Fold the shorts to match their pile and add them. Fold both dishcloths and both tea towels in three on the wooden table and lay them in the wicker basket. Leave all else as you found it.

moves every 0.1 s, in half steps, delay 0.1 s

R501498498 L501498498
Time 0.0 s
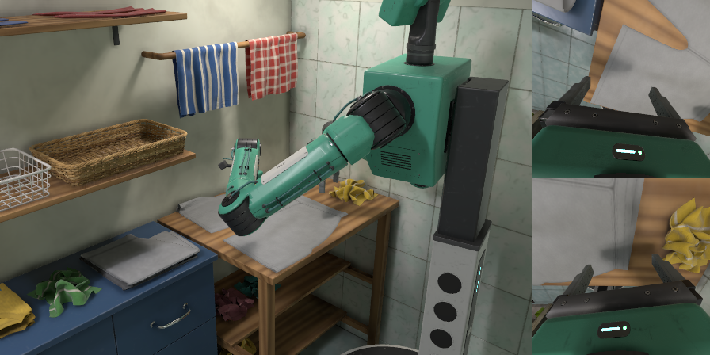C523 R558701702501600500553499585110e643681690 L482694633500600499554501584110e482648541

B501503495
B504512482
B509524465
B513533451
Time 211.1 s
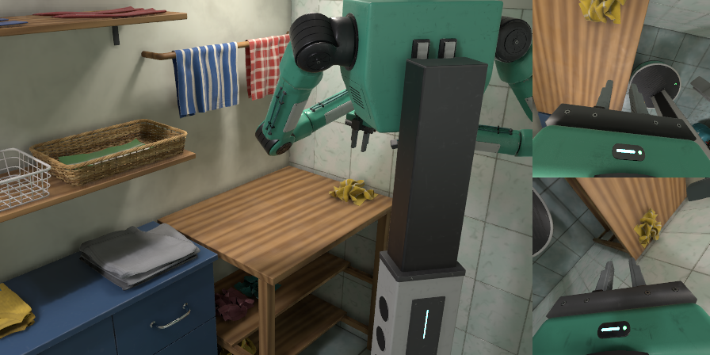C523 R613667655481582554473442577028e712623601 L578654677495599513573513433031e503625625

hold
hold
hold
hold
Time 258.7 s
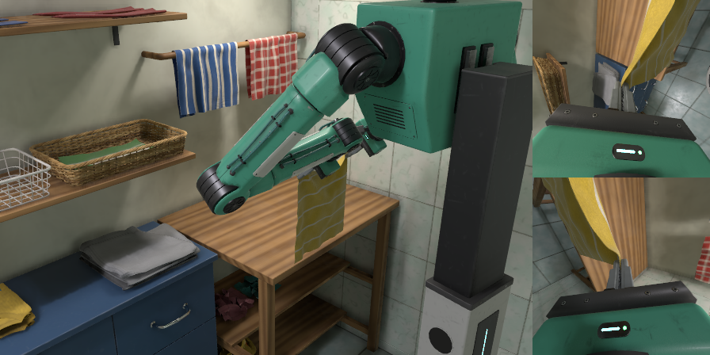C523 R562645638448570549449429548002e679628626 L520645593448571548552570451002e472621517

hold
hold
hold
hold
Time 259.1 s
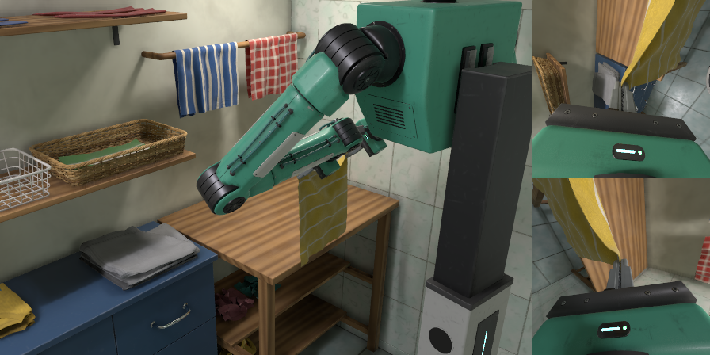C523 R562645638448570549449429548002e679628626 L520645593448571548552570451002e472621517

hold
hold
hold
hold
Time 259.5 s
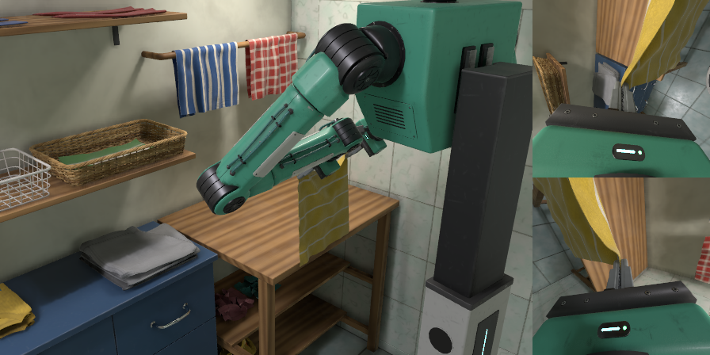C523 R562645638448570549449429548002e679628626 L520645593448571548552570451002e472621517

hold
hold
hold
hold
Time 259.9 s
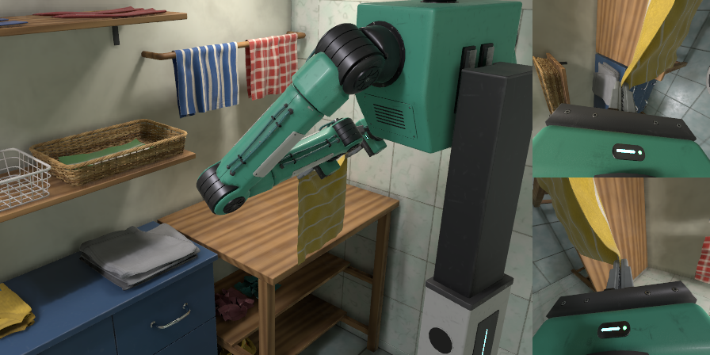C523 R562645638448570549449429548002e679628626 L520645593448571548552570451002e472621517

hold
hold
hold
hold
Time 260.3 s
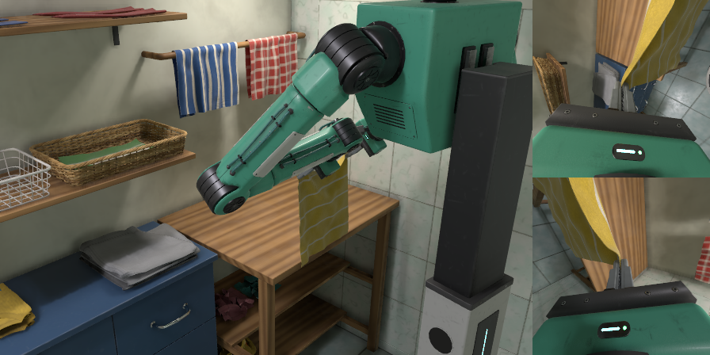C523 R562645638448570549449429548002e679628626 L520645593448571548552570451002e472621517

hold
hold
hold
hold
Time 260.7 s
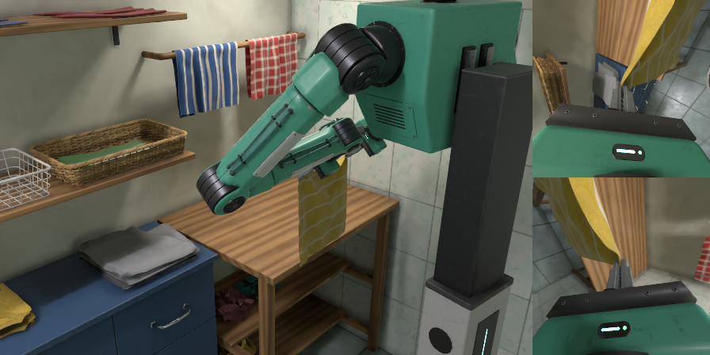C523 R562645638448570549449429548002e679628626 L520645593448571548552570451002e472621517

hold
hold
hold
hold
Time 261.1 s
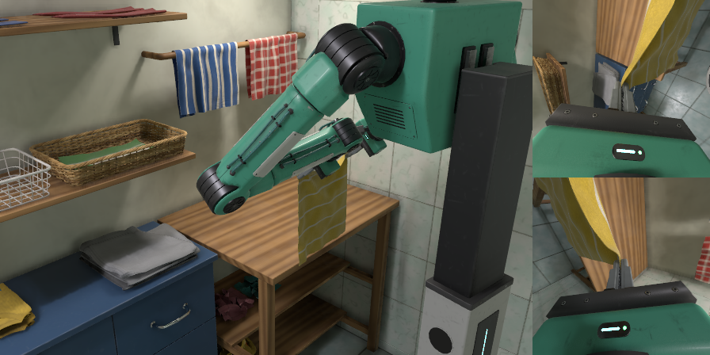C523 R562645638448570549449429548002e679628626 L520645593448571548552570451002e472621517

hold
hold
hold
hold
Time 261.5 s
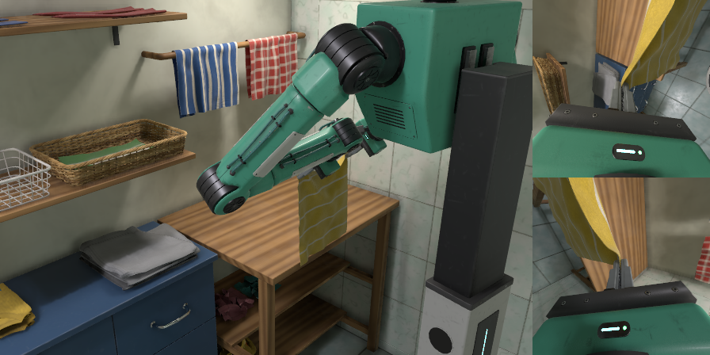C523 R562645638448570549449429548002e679628626 L520645593448571548552570451002e472621517

R501500498 L501500498
R501508498e496508505 L501508498e495504503
R501518498e496522505 L503520497e495516503
R501530498e496534502 L500530497e497530500
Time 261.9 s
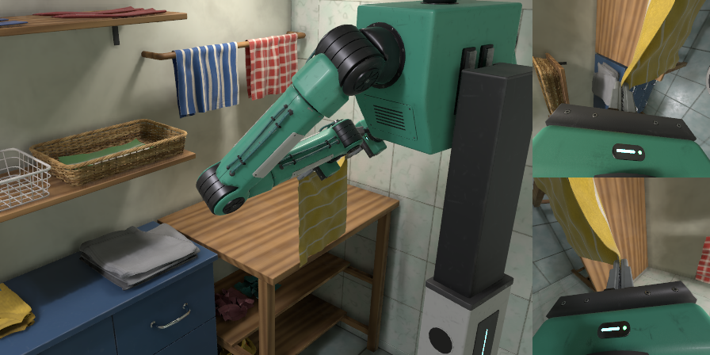C523 R562647638448570549449429548002e679630626 L520647593448571548552571451002e472622518

R501540498e497540500 L501538498e500538497
R500548497e498542499 L501548498e501542496
R501550498e498542499 L501550498e499542494
R503544497e497542500 L500544497e498540499
